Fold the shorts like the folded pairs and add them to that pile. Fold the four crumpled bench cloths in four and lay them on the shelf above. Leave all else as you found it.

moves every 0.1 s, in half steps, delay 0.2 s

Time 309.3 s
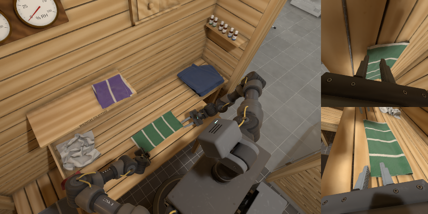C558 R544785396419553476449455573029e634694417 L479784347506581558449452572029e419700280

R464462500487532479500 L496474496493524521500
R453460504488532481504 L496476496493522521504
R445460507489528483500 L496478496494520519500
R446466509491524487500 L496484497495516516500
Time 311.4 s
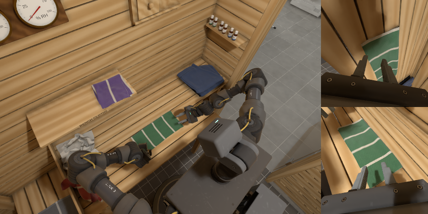C558 R536771399427569500477476595036e635689418 L481775349503586551488450586036e424684298

B500500450
R499498498500502500500 B500500464
R496498497 B500500484
R495498498500500500500
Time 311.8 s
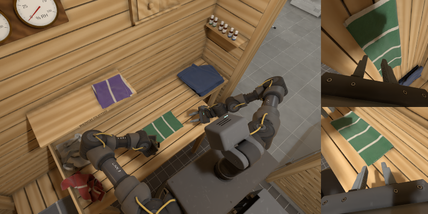C558 R557772401428568511493477597036e657689404 L495775361510586549502450587036e429684320

L497500499
hold
hold
hold
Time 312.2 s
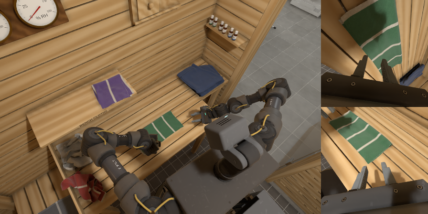C558 R558771401428568512495477597036e661689401 L495775362511586549503450587036e431684324

R472502512494512492503 L507500501498508510503
R442504522487524484506 L514502502496516520506
R423504530483530479500 L516502505495520525500
R425506529483532479503 L515504508495520525503
